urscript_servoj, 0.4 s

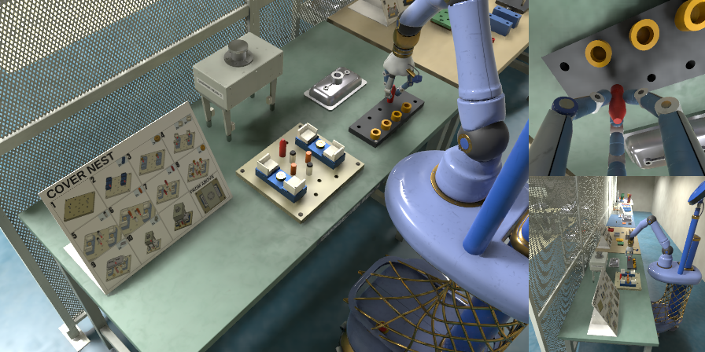R joints 23 31 -11 112 10 38 -79, 425 -224 60, 0 1 -100, 77 63 1, 17, tips 0 -17 147, 15 9 147, -14 8 147. Torso joints 573. Base. Camera -167 977 1146, 45 -47 -76, -72 -70 0
servoj([0.3961, 0.5407, -0.1942, 1.9521, 0.1724, 0.6681, -1.3872])
rq_move(224)
set_thumb([0.000, -0.017, 0.147])
set_index([0.015, 0.009, 0.147])
set_middle([-0.014, 0.008, 0.147])
set_torso([0.573])
set_base([0.000, 0.000, 0.0000])

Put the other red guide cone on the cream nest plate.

servoj([0.3939, 0.5288, -0.1968, 1.9506, 0.1684, 0.6814, -1.3838])
rq_move(254)
set_thumb([0.000, 0.005, 0.134])
set_index([-0.011, -0.007, 0.128])
set_middle([0.011, -0.007, 0.128])
